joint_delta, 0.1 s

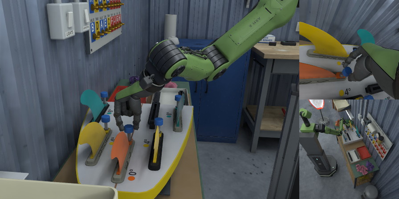R joints 21 40 86 -108 84, 465 -527 159, 0 0 -100, -16 -99 0, 2, tips 1 35 124, 29 61 126, 7 44 69, -10 41 62. Torso joints 778. Base. Camera 1016 -198 485, -84 -41 -36, -44 90 1

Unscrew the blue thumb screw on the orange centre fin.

R499500500501500504t498496500i503502499m500500499r500500500 B500500500
